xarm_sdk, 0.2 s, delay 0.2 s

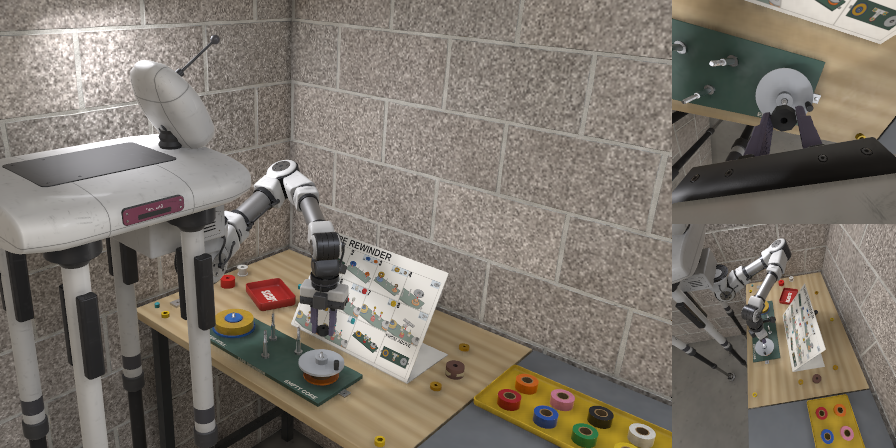R 408 -262 149, 0 0 -100, 47 -88 0, 32. Base. Camera -660 -1250 996, 69 62 -36, 68 -73 3
arm.set_servo_cartesian([407.7, -262.0, 149.4, 179.9, 0.0, 28.0])
arm.set_gripper_position(251)
base.move(0.0, 0.0, 0.0)

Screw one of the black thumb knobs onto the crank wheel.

arm.set_servo_cartesian([401.7, -264.2, 146.1, 179.8, 0.1, 28.5])
arm.set_gripper_position(0)
base.move(-0.1, -0.1, 0.0)
